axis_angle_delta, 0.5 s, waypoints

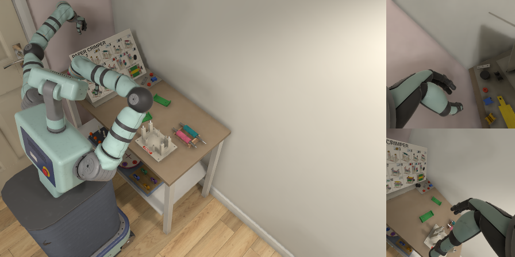R 337 64 373, 0 0 -100, 100 0 0, 81, tips 13 -10 103, 18 89 104, 3 90 105. L 581 639 254, -2 -1 -100, -88 -48 2, 29, tips 12 -19 105, 20 -60 105, 5 -60 105. Base. Camera -182 -836 1363, 50 38 -78, 68 -72 9

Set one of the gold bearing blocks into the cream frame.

right position: 0.0 0.0 0.0
left position: -2.5 0.5 -19.9; rotation: 0.36 -0.57 0.74 1.4; gripper: 2.8; thumb: 0.0 0.0 0.0; index: 0.0 0.0 0.0; middle: 0.0 0.0 0.0
base: 0.0 0.0 0.0
